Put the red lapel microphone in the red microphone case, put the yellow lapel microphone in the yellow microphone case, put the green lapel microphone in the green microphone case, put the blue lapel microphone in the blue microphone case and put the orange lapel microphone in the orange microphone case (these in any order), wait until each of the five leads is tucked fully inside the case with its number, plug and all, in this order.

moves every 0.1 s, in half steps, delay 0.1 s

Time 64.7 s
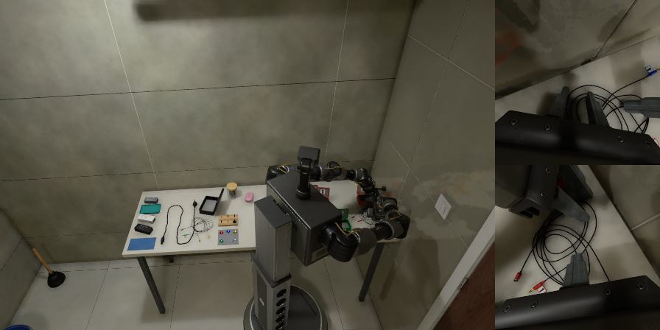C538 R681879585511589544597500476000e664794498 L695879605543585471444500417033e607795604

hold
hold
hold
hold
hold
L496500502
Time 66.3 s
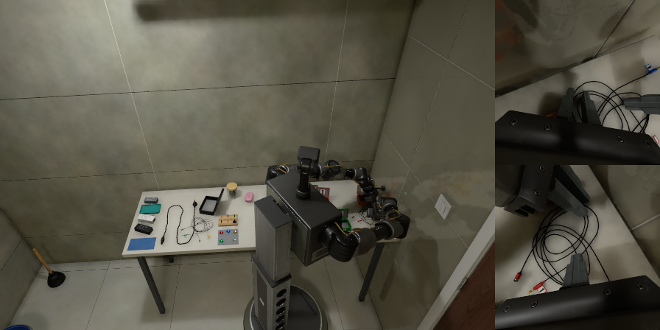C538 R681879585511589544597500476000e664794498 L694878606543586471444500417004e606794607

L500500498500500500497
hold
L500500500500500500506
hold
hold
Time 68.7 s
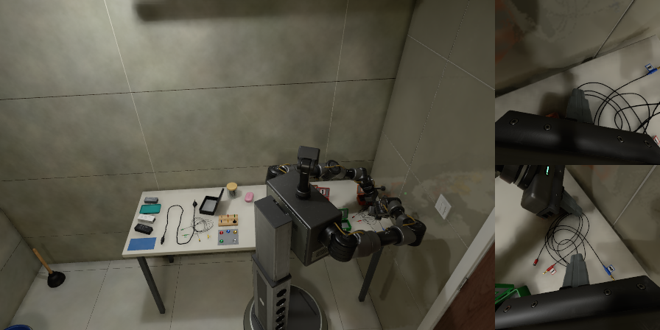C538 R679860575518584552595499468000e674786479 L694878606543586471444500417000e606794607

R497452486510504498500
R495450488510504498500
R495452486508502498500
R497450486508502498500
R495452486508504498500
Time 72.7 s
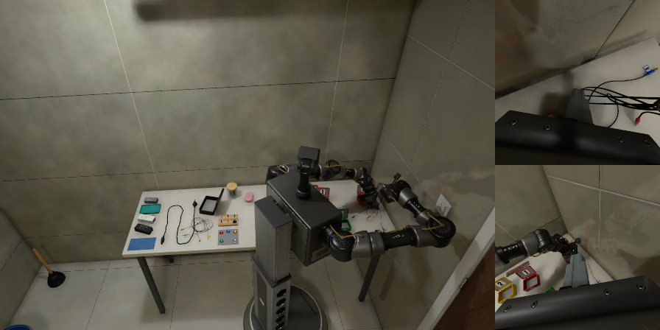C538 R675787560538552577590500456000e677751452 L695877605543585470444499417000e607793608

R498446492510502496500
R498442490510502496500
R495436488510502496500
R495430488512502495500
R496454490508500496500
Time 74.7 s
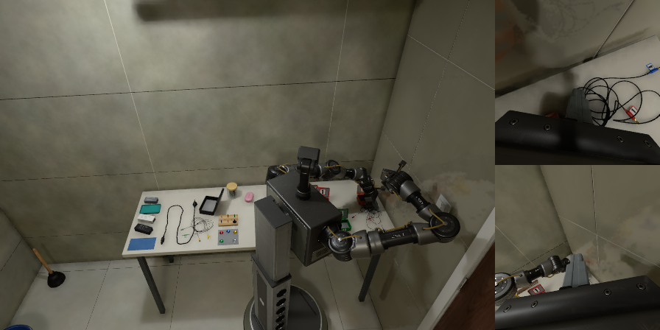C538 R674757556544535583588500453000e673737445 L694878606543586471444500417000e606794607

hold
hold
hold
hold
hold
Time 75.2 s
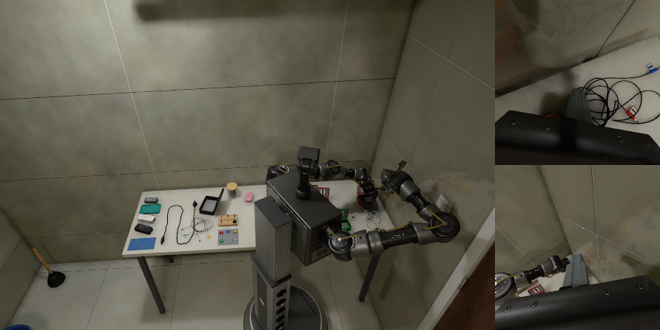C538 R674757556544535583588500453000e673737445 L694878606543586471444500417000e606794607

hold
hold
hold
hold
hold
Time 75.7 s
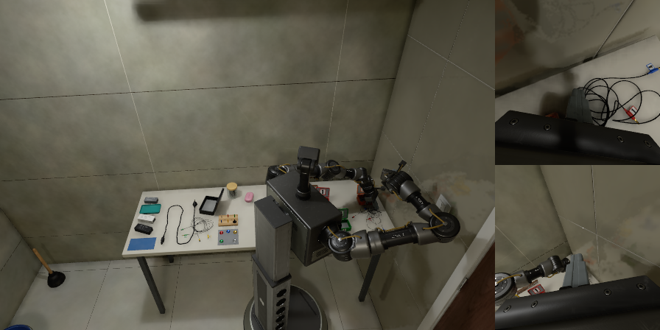C538 R674757556544535583588500453000e673737445 L694878606543586471444500417000e606794607

hold
hold
hold
hold
hold
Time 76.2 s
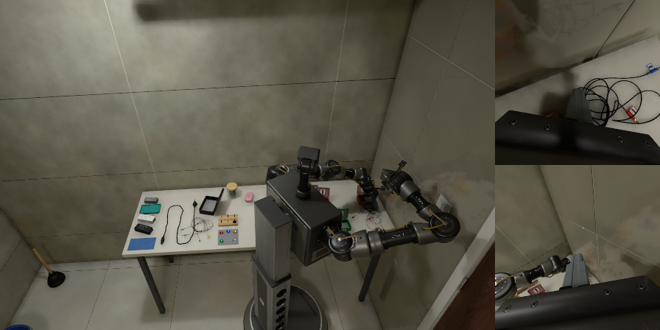C538 R674757556544535583588500453000e673737445 L694878606543586471444500417000e606794607

hold
hold
hold
hold
hold
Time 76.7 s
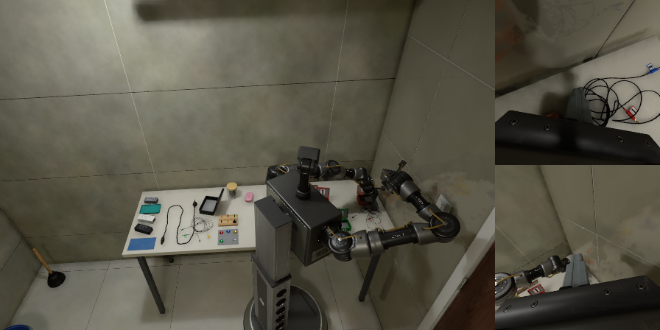C538 R674757556544535583588500453000e673737445 L694878606543586471444500417000e606794607

hold
hold
hold
hold
hold
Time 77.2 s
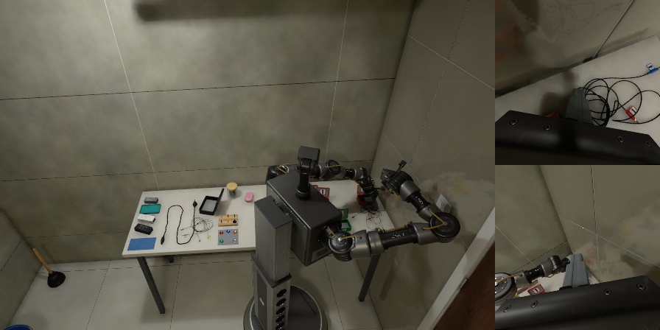C538 R674757556544535583588500453000e673737445 L694878606543586471444500417000e606794607

hold
hold
hold
hold
hold
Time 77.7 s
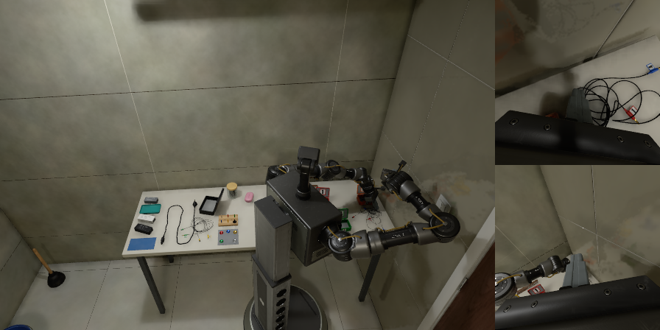C538 R674757556544535583588500453000e673737445 L694878606543586471444500417000e606794607

hold
hold
hold
hold
hold
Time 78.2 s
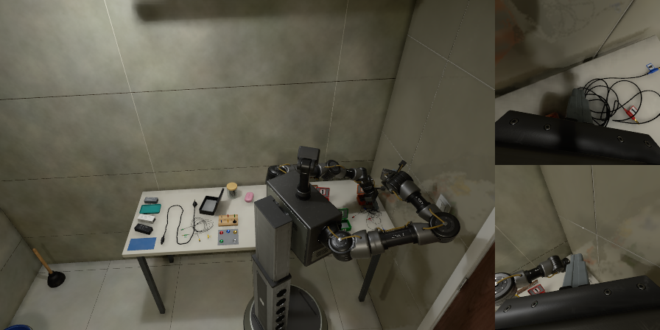C538 R674757556544535583588500453000e673737445 L694878606543586471444500417000e606794607

hold
hold
hold
hold
hold
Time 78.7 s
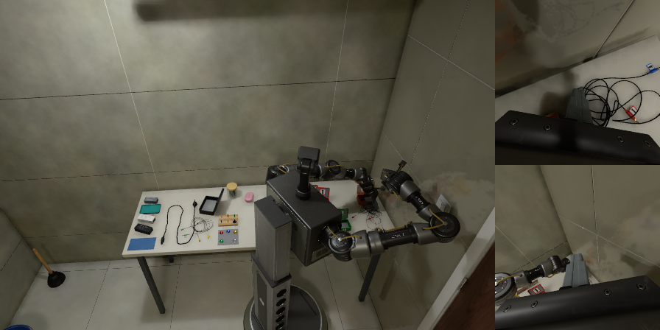C538 R674757556544535583588500453000e673737445 L694878606543586471444500417000e606794607

hold
hold
hold
hold
hold
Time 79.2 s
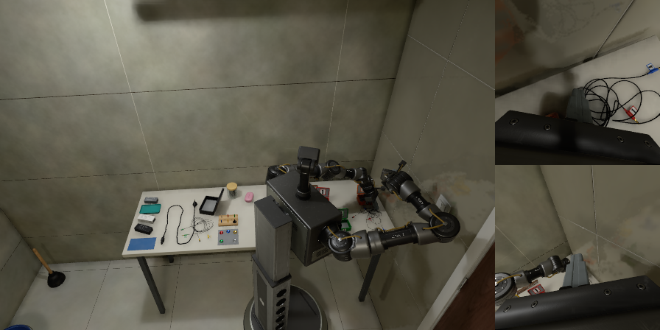C538 R674757556544535583588500453000e673737445 L694878606543586471444500417000e606794607

hold
hold
hold
hold
hold
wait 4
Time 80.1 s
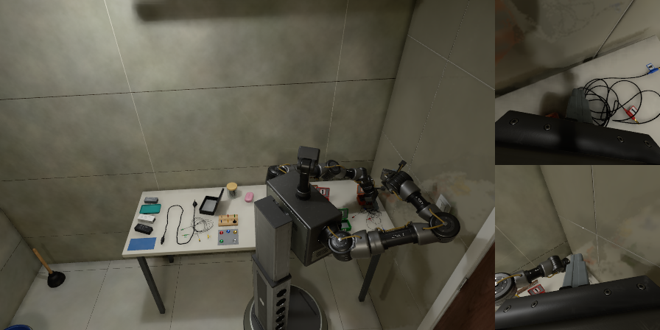C538 R674757556544535583588500453000e673737445 L694878606543586471444500417000e606794607

hold
hold
hold
hold
hold
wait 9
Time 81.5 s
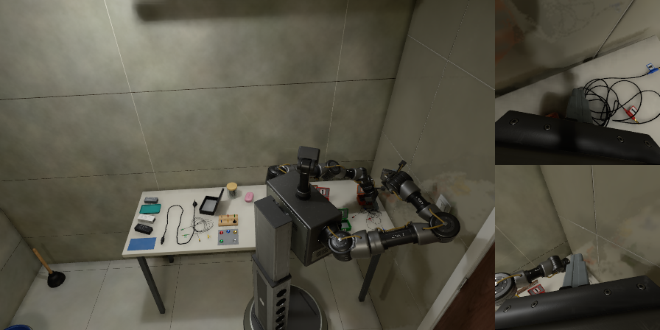C538 R674757556544535583588500453000e673737445 L694878606543586471444500417000e606794607

hold
hold
hold
hold
hold
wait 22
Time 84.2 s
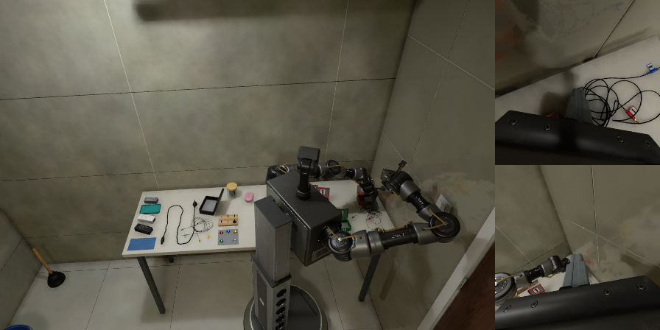C538 R674757556544535583588500453000e673737445 L694878606543586471444500417000e606794607

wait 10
R500522506496500502540
R502548510490500504540
R505580516484500509540
R507600520481500511540
R507618524479502513540
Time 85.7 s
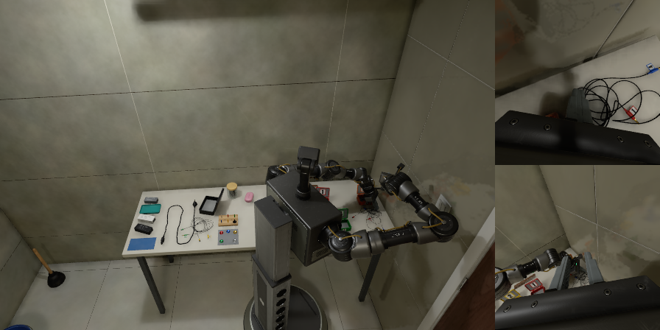C538 R675772559542546579588500453042e675743451 L694878606543586471444500417000e606794607

R507624526477502513528e511540552
R507630526475502513500
R507628526477502513500
R505630524477502513500
R505628524477502513500
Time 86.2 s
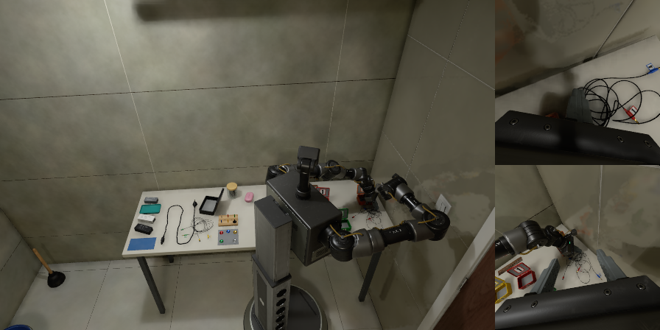C538 R677805566536566566588500452070e677756465 L694878606543586471444500417000e607794607

R505624524477502513500
R507620524477500511500e493546554
R507608522479500511500
R505596520482500509500
R505590518484498509500
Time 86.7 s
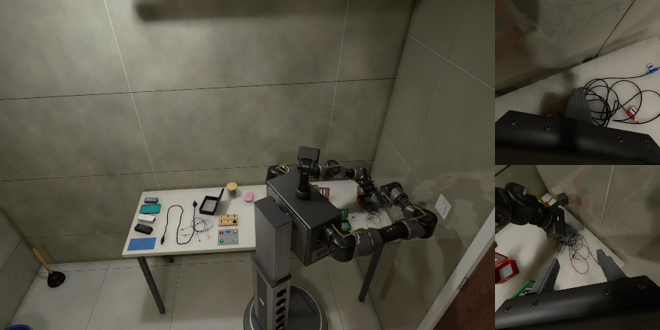C538 R678835572529581551587500451070e675769479 L694878606543586471444500417000e606794607

R507590516484498509500
R507588516486498507500
R505582518486498507500
R505570514488498507500
R504552510492498504500
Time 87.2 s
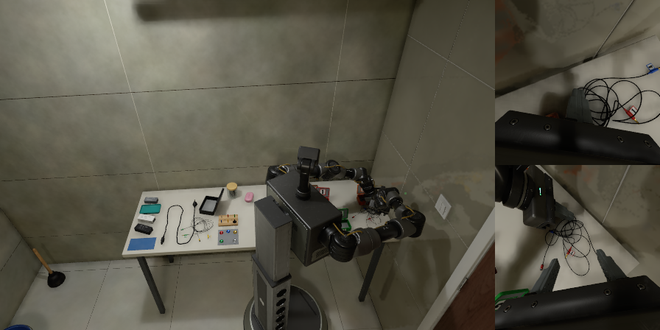C538 R680857576522589541588500453070e671780489 L694878606543586471444500417000e606794607

R502528504496500502500
R500508502
R500500500500500500500
hold
hold
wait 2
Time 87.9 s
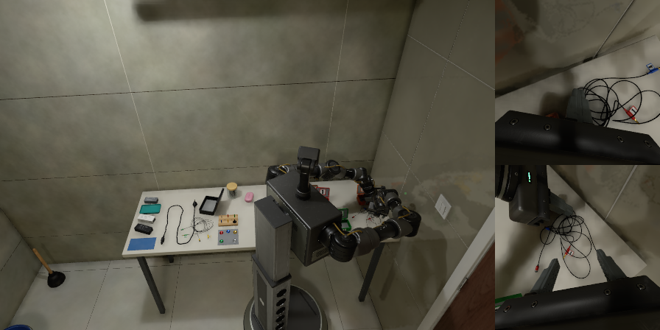C538 R680861577520590539589500453070e670782491 L694878606543586471444500417000e606794607

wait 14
R511510511506504496460
R519520525510510494460
R524528531514512491460
R522526533514512491460
R519524527512510493462
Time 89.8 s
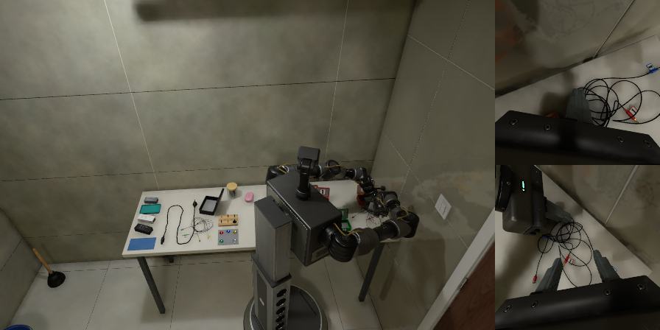C538 R684865582527586544585499448043e668787493 L694878606543586471444500417000e606794607

R515522521510508496500
R513524513508508496500
R511526511506506496500
R511526511504506496500
R509526512504504496500
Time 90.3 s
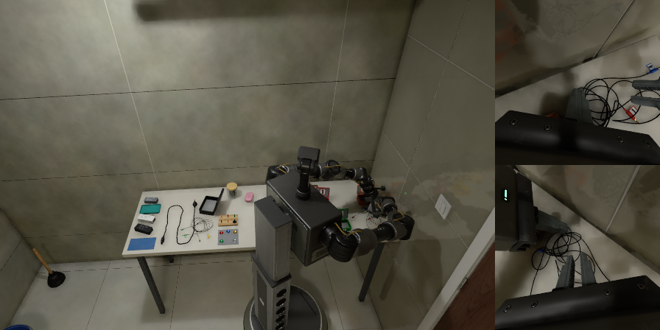C538 R688872586534581547581500442012e666793495 L694878606543586471444500417000e606794607

R506520510
R504518506502502500500
R502518506
R502514504
R502508502
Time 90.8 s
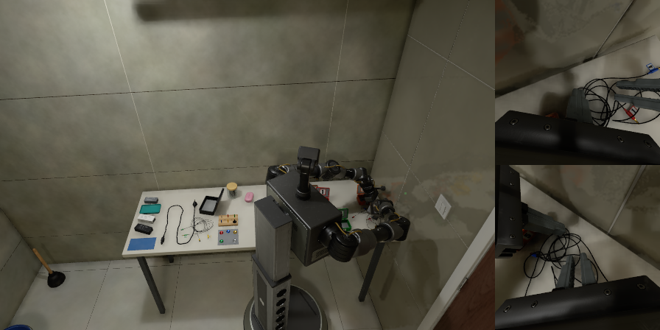C538 R689877589536580548580500440012e663797497 L694878606543586471444500417000e606794607

hold
hold
R500500500
hold
hold
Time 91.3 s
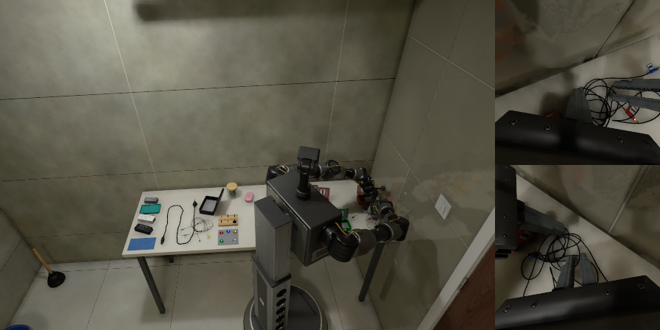C538 R689878589536580548580500440012e663797497 L694878606543586471444500417000e606794607

hold
R500504500
R500506500
R500510500
R500510500
R500498500 L500500500
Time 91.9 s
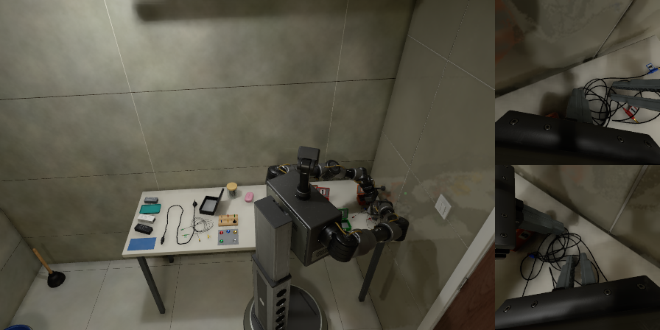C538 R689878589536580548580500440012e663798497 L694878606543586471444500417000e606794607

hold
hold
hold
R500500500
hold
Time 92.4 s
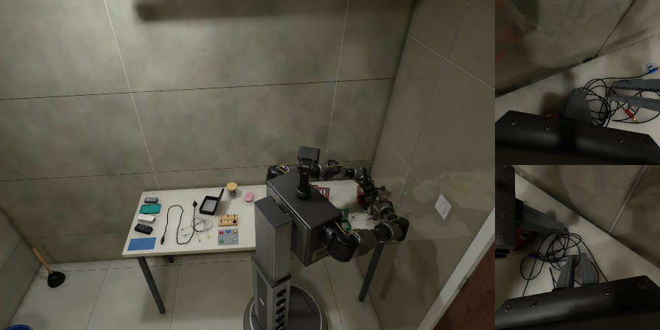C538 R689878589536580548580500440012e663798497 L694878606543586471444500417000e606794608

hold
hold
hold
hold
R498500500
R496498500
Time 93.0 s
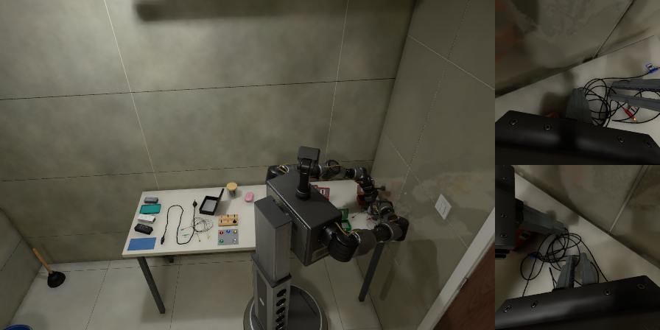C538 R689878589536580548580500440012e663798497 L694878606543586471444500417000e606794608

R494498498
R494500498
R496500498
hold
hold
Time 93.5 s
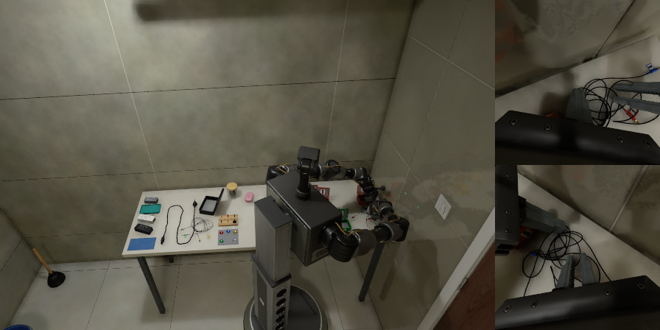C538 R688878588536580548580500440012e663797497 L694878606543586471444500417000e606794608

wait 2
R500504500
R500508500
R498510500
R500500500 L500500500
hold
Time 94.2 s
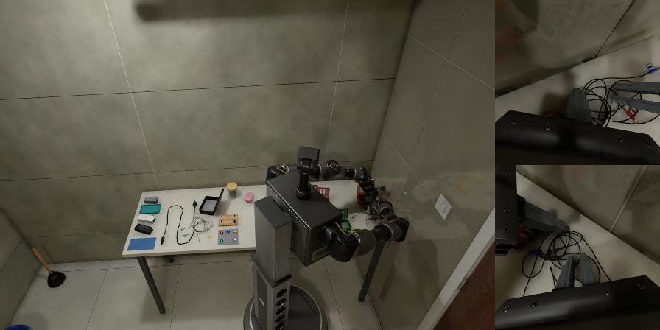C538 R688878588536580548580500440012e663798497 L694878606543586471444500417000e606794608

hold
hold
hold
hold
hold
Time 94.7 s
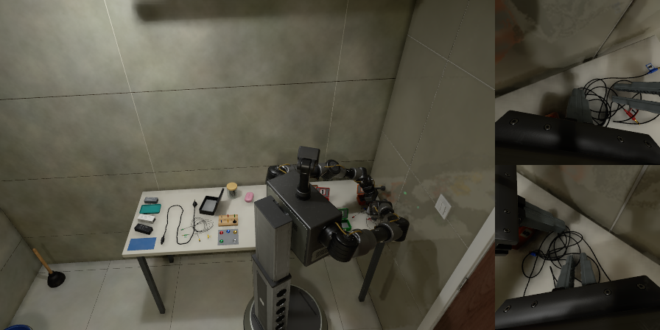C538 R688878588536580548580500440012e663798497 L694878606543586471444500417000e606794608

hold
hold
hold
hold
hold
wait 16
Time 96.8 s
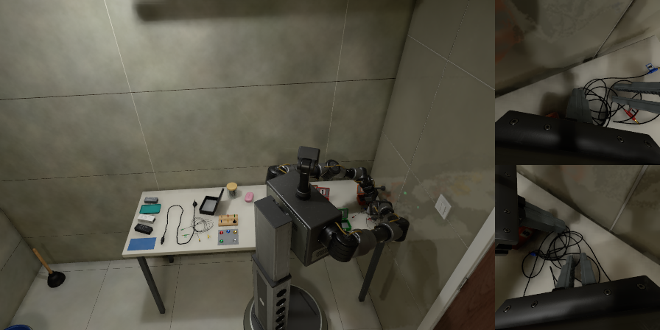C538 R688878588536580548580500440012e663798497 L694878606543586471444500417000e606794608

hold
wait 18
R500500500500500500488
hold
R500502500
hold
